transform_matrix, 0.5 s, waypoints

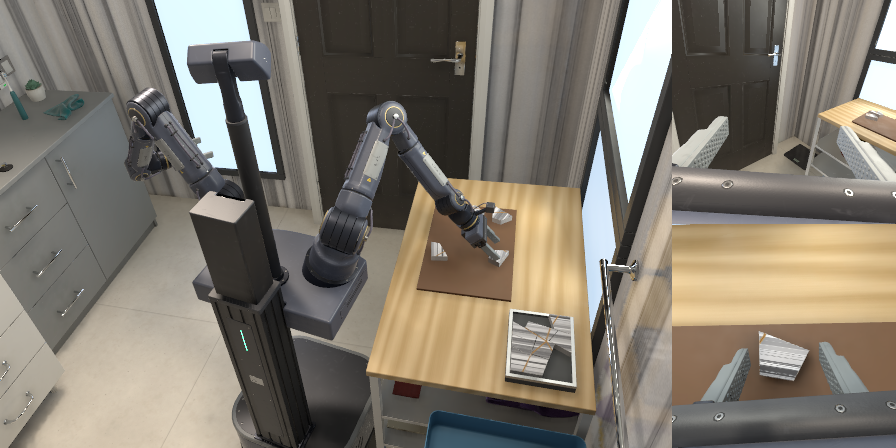R 365 -561 825, 15 -62 -77, -97 -23 0, 69. L 275 414 1074, 83 -56 -7, -56 -83 3, 110. Base. Camera -982 -775 2060, 67 38 -64, 42 -90 -10
right matrix: 0.178 -0.973 0.149 0.365 -0.747 -0.232 -0.623 -0.561 0.640 0.000 -0.768 0.825; gripper: 0.069
left matrix: 0.073 -0.558 0.826 0.275 -0.019 -0.829 -0.559 0.414 0.997 0.025 -0.071 1.074; gripper: 0.110
base: 0.000 0.000 0.000

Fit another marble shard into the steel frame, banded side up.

right matrix: 0.177 -0.973 0.148 0.370 -0.748 -0.231 -0.623 -0.574 0.640 0.000 -0.769 0.801
left matrix: 0.072 -0.558 0.826 0.275 -0.019 -0.829 -0.559 0.414 0.997 0.025 -0.070 1.074
